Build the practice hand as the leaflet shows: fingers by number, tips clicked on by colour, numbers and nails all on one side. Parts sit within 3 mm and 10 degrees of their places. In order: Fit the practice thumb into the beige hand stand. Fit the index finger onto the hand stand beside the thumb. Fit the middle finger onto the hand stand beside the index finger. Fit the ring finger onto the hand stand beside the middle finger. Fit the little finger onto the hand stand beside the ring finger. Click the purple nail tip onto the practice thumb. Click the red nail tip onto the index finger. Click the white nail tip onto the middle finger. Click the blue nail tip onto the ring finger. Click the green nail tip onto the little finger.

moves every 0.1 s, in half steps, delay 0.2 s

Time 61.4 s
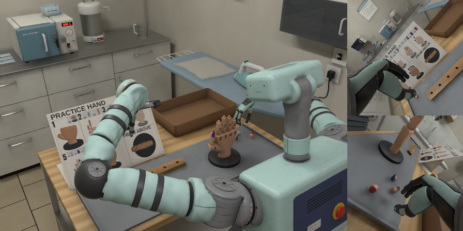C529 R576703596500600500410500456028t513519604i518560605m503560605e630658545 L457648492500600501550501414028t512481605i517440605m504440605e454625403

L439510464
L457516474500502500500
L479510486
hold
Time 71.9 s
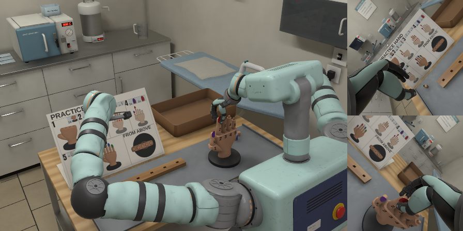C529 R539666538499600498443501582015t512526604i519552605m503554605e625624542 L439651482501600500547500412028t512481605i517440605m504440605e455627390

hold
R503494500
R503478500t500500501
R504458502500502500500
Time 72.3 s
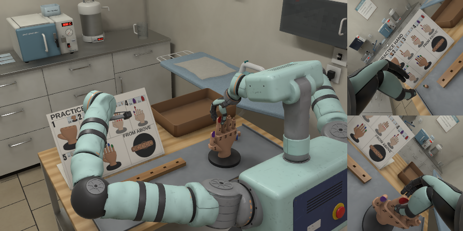C529 R540666538499600498443502582027t512519604i518559605m503560605e625624542 L439651482501600500547500412028t512481605i517440605m504440605e455627390

R511440512500512500500
R522438529500526500500
R539472557500546500500
R554514581501562499500
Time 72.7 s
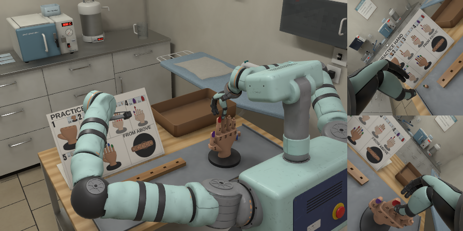C529 R540658540499600497447502585028t512519605i518559605m503560605e626620541 L439651482501600500547500412028t512481605i517440605m504440605e455627390

R556544587501570499500
R553558584501574499500
R549562577503576497500
R545564570503576497500
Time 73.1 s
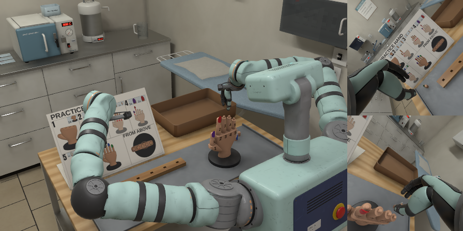C529 R550660555498600498487502599027t512519605i518559605m503560605e629617539 L439651482501600500547500412028t512481605i517440605m504440605e455627390

R544568565503576497500
R543572564503576497500
R543580564501576499500
R542586560501572499500
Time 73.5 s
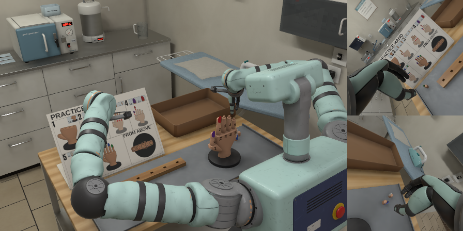C529 R560674572499600499543502590027t512519605i518559605m503560605e624619540 L439651482501600500547500412028t512481605i517440605m504440605e455627390

R535584549501562499500
R526578536501552499500e438532500
R518566522501538499500e438520495
R511546512503524500500e455518495
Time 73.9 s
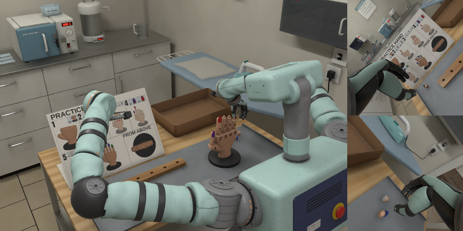C529 R568692585499600499583501556027t512519605i518559605m503560605e614627542 L439651483500600500547500412028t512481605i517440605m504440605e455627390

R506526503503512500500e473514498
hold
R504500499500500500500
R504498499
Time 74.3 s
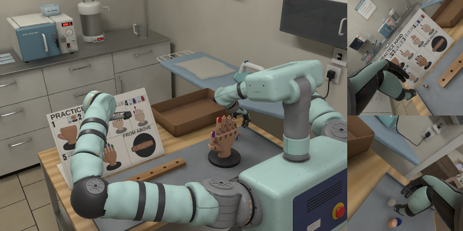C529 R570703588500600500593500537027t512519605i518559605m503560605e605629541 L439651482501600500547500412028t512481605i517440605m504440605e455627390

R504502499
R503516500
R504532502
R504538502
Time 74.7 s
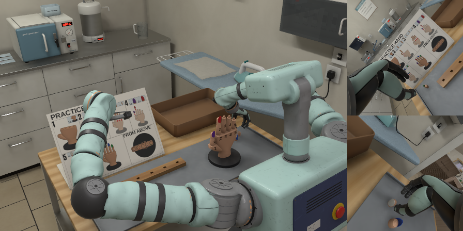C529 R570704588500600500593500537027t512519605i518559605m503560605e605629541 L439651482501600500547500412028t512481605i517440605m504440605e455627390

R503534500
R503518497
hold
hold
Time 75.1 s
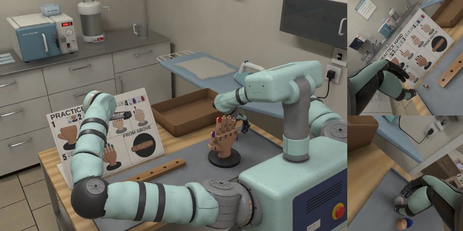C529 R570712589500600499593500537027t512519605i518559605m503560605e604635542 L439651483501600500547500412028t512481605i517440605m504440605e455627390

hold
hold
hold
R503498500
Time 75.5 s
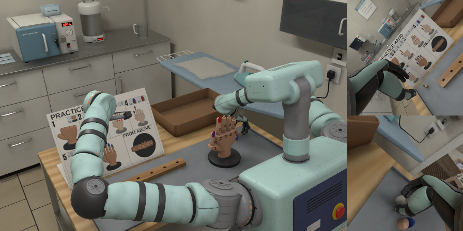C529 R570713589500600500593500537027t512519605i518559605m503560605e604635542 L439651482501600500547500412028t512481605i517440605m504440605e455627390

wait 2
R501496499t500503500i500498500m500498500
R500496497t500506500i500493500m500492500
R500496497i500491500m500495500
Rt500505500i500496500m500495500
Rt500505500i500496500m500496500
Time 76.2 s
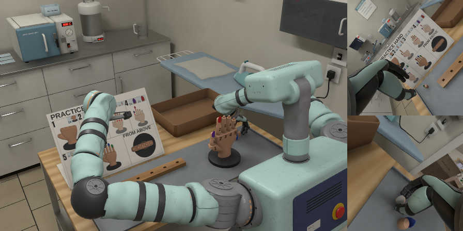C529 R570713589500600500593500537020t512523605i518556605m503556605e603635542 L439651482501600500547500412028t512481605i517440605m504440605e455627390

Rt501503499i500499500m500499500
Rt501506498i500496499m500499499
R501496499t501505498
R503488500500496500500t501506498i499494498m500498499
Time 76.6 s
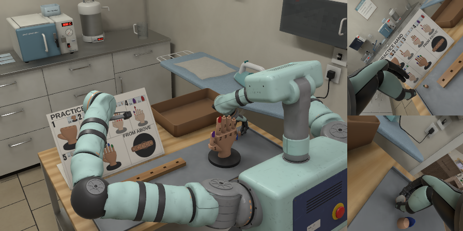C529 R570713589500600500593500537014t512526605i518553606m503552605e603635542 L439651482501600500547500412028t512481605i517440605m504440605e455627390

R504480499500488500500
R509480497500474500500
R511486498500458500500t501507498i500493498
R514490501500444500500t501509498m501498500
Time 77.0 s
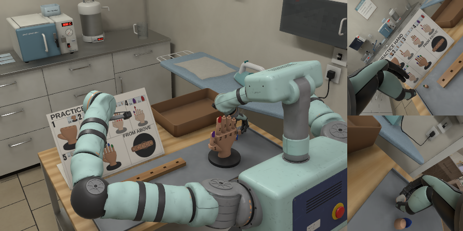C529 R570710589500600500590500544013t513526604i517552605m503551604e605633542 L439651483501600500547500412028t512481605i517440605m504440605e455627390

R517494501500436500500t501510498i500492498
R518498499499436501500t501511497i499491497m500497499
R518502499499442501500t501512497i499490497m500497499
R514504501501450501500t501512496
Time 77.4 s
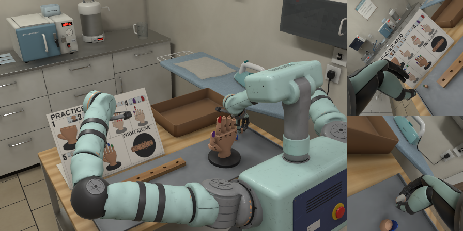C529 R573709589501600500563500577012t513527604i518552605m504551605e616630543 L439651482501600500547500412028t512481605i517440605m504440605e455627390

R510506499501460501500
R504510499500476500500t501510497i500491497
R503514497499490501500t501508498i500492498
R501510499
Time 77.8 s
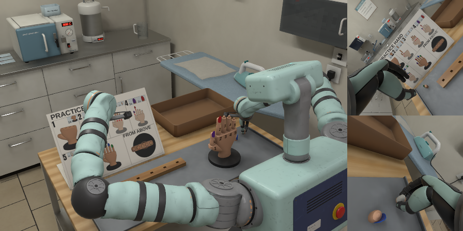C529 R575710589501600500533500594011t512527604i518552605m503551605e629630544 L439651482501600500547500412028t512481605i517440605m504440605e455627390

hold
Ri499493497m500499499
hold
Rt501507498i499495498
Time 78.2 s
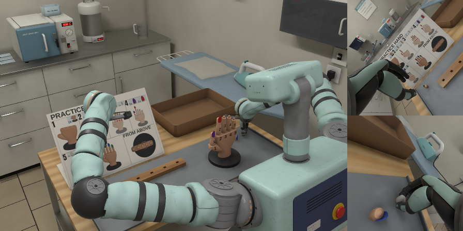C529 R575712589500600500531500595012t512526604i518551606m503550605e630632544 L439651483501600500547500412028t512481605i517440605m504440605e455627390

Rt501502499i500498500m500499500
Rt500499500i500500501m500500501
Rt500499500i500501500m500501500
Rt500498500i500502500m500502500
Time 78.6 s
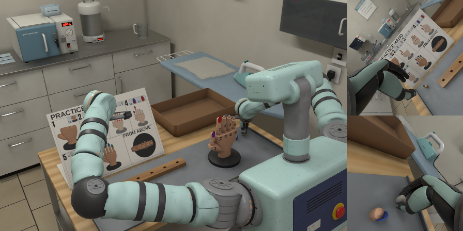C529 R575713589500600500531500595013t512526604i518552606m503551604e630632544 L439651483501600500547500412028t512481605i517440605m504440605e455627390

Rt500498500i500503500m500503500
Rt500494500i500507500m500506500
Rm500507501
Rt501496500
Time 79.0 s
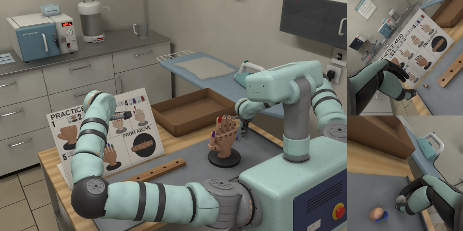C529 R575713589500600500531500595018t512524604i518555606m503553605e630632544 L439651482501600500547500412028t512481605i517440605m504440605e455627390

hold
hold
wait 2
R501498499501510499500
R501496499501522499500
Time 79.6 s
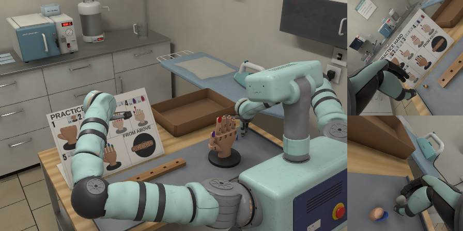C529 R575713589500600500531500595028t513519604i518560606m503559606e630632544 L439651482501600500547500412028t512481605i517440605m504440605e455627390

R501496499500534500500
R503498497501542501500
R503498497501550501500
R501496499500554500500
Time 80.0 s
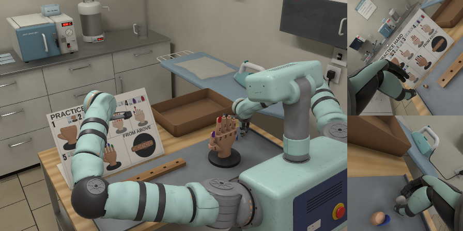C529 R575712589500600500545500589028t513519604i518560606m503559606e626632544 L439651482500600500547500412028t512481605i517440605m504440605e455627390

R501496499500548500500
R503496500500538500500
R501496499500528500500
R501498499500520500500
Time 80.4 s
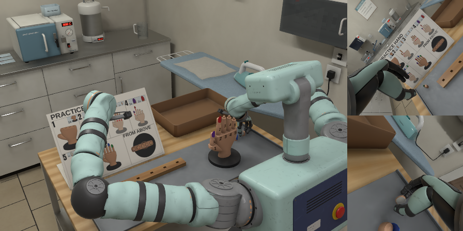C529 R575713589500600500575500566028t513519604i518560606m503559606e617632544 L439651483501600500547500412028t512481605i517440605m504440605e455627390

R503498497500512500500
hold
hold
R503496500t500503500i500496500m500497500
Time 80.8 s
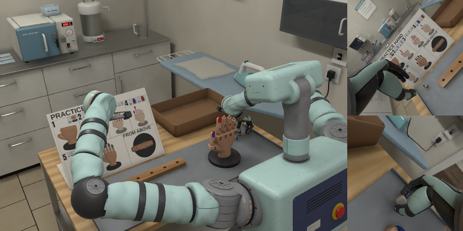C529 R575713589500600500585500553028t513519604i518560606m503559606e613633544 L439651482501600500547500412028t512481605i517440605m504440605e455627390

R503496503t500506500i500493500m500494500
hold
Rt500505500i500493500m500494500
Rt500504500m500495500
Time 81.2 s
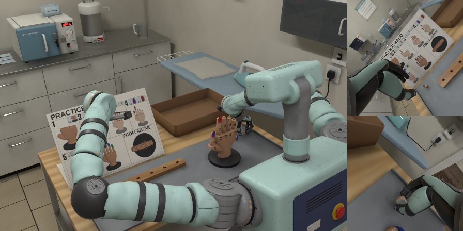C529 R575712589500600500585500553021t513522605i518556606m503556606e613633544 L439651482501600500547500412028t512481605i517440605m504440605e455627390

Rt500504500
Rt500504499i499496499m500499499
R503494497t501508497i499494497m500498498
R503482497500496500500t501510496i499492497
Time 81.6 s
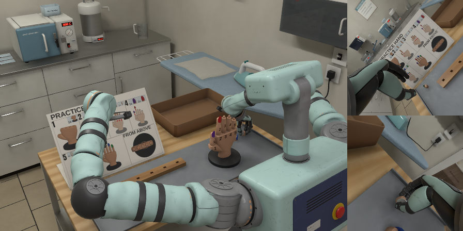C529 R575712589500600500585500553014t513525605i518552606m503551606e613633544 L439651482501600500547500412028t512481605i517440605m504440605e455627390

R502464496500492500500t501510496
R495446488500480500500t501510497m500497499
R488430478500468500500t501511497i500492497
R479418462500454500500i500491497e532444484
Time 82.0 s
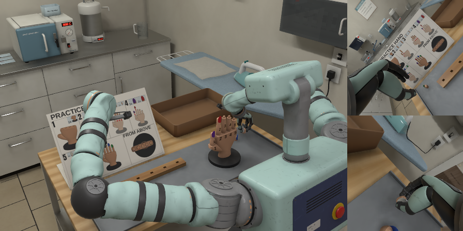C529 R575707589500600500582500557012t513527604i518551605m503551605e614630543 L439651483501600500547500412028t512481605i517440605m504440605e455627390

R471410451500442500500t501512497m501496499e537444482
R465408442499434499500e546454482
R464414438499430499500
R463418436497430500500
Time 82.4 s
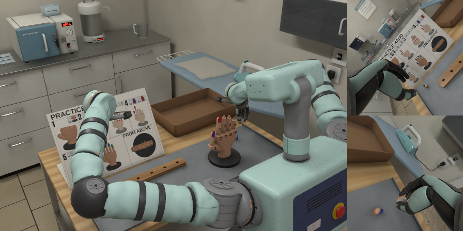C529 R569689580500600501554500584011t513527604i518551605m503551605e623619540 L439651482501600500547500412028t512481605i517440605m504440605e455627390

R461422435497428500500
R459426432499428501500
R456426429499430501500
R455430428499432499500
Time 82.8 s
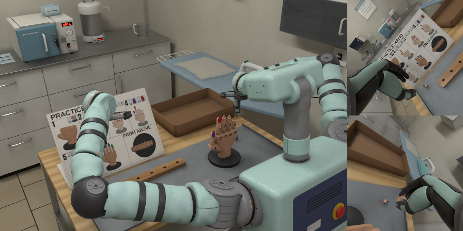C529 R561672566500600500503500600011t513527604i519551605m504551605e633612537 L439651482501600500547500412028t512481605i517440605m504440605e455627390

R455436428497438500500
R459450432499450501500
R465468442499462501500
R475492458497474500500
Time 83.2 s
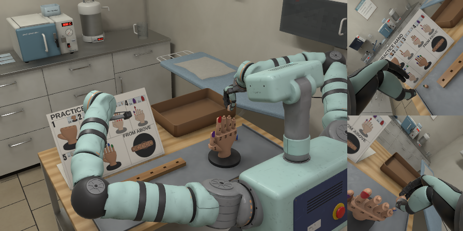C529 R551658550500600501456500590011t513527604i519551605m504551605e636609534 L439651482501600500547500412028t512481605i517440605m504440605e455627390

R487512474497484500500
R495512488499492501500
hold
hold
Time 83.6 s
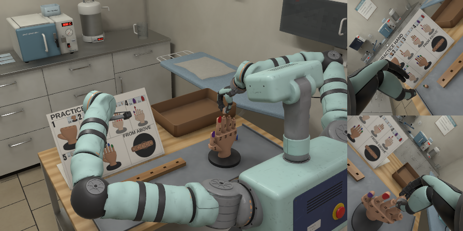C529 R546657542501600500441500581011t513527604i519551605m504551605e634609535 L439651482501600500547500412028t512481605i517440605m504440605e455627390

hold
R503504497501500501500
R501510499
R501510499501500501500
R501508499
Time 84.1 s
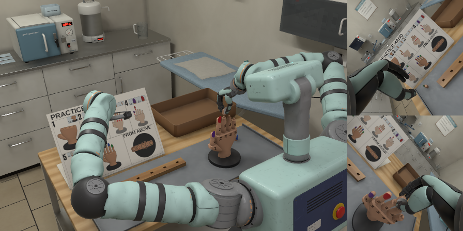C529 R545658542500600500441500580011t513527604i519551605m504551605e634610535 L439651482501600500547500412028t512481605i517440605m504440605e455627390

R504508499
R504506499
hold
hold
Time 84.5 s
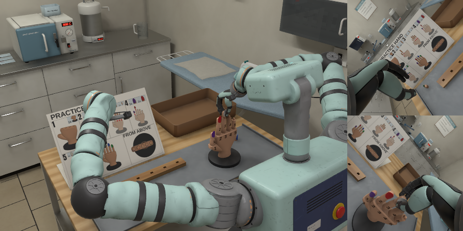C529 R545661542499600501441499580011t513527604i519551605m504551605e634611536 L439651482501600500547500412028t512481605i517440605m504440605e455627390

hold
R503502500501510501500t502517493i498487495m500494497
R503504500503516503500t502519493i498486495m500493497
R503508497503512503500t502520493i499485495m500492497
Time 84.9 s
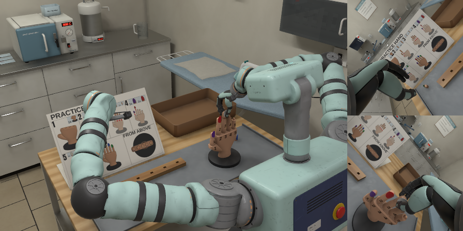C529 R545661542499600501441499580011t513527604i519551605m504551605e634611536 L439651482501600500547500412028t512481605i517440605m504440605e455627390

R503512497
R503514500t502520492m501493497
R503516500i498486494
R503516500
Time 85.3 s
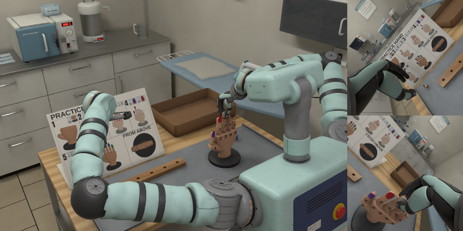C529 R545662542497600503447496585010t513527604i519550606m503550605e632610535 L439651482501600500547500412028t512481605i517440605m504440605e455627390

R503510500
R504504499
R504500499
R504500502
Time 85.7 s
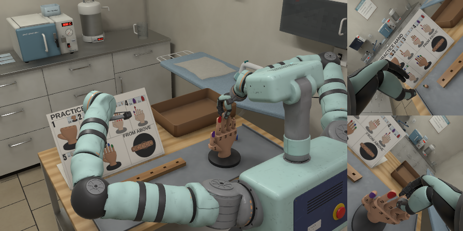C529 R545663542497600503447496585010t513528604i519550605m504551605e632610536 L439651482501600500547500412028t512481605i517440605m504440605e455627391

hold
hold
hold
Rt502510497i499493497m500496498
Rt500499500i500499500m500499500
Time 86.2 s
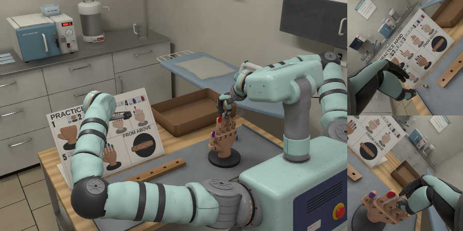C529 R545663542498600503447496585010t513528604i519550605m504551605e632610536 L439651482501600500547500412028t512481605i517440605m504440605e455627390

Ri500501500m500501500
Rt500499500i500501500m500502500
Rt500499500i500502500m500503500
Rt500498500i500503500m500503500
Rt500492500i500509499m500507500
Ri499507499
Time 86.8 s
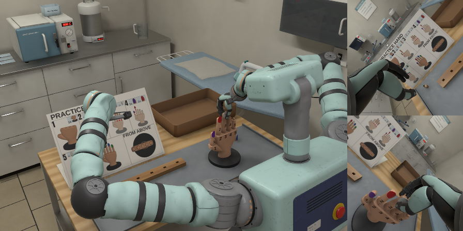C529 R545663542498600503447496585014t513526604i519552606m503553605e632610536 L439651482501600500547500412028t512481605i517440605m504440605e455627390

Rt500495501i499505500
hold
R501488499
R501470499t500501500
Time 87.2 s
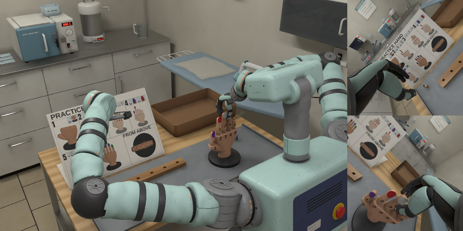C529 R545663542498600503447496585028t513519604i518560605m503559605e632610536 L439651482501600500547500412028t512481605i517440605m504440605e455627390

R507456507500498500500
R516448523500494500500
R529472546500488500500
R543516570499482499500
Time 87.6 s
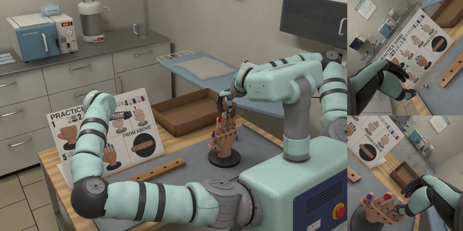C529 R546658543498600503447496585028t512519605i518560605m503560605e633609535 L439651482501600500547500412028t512481605i517440605m504440605e455627390

R548552581499476499500
R547570580500472500500
R543578572500472500500
R539584565499472499500e528546507
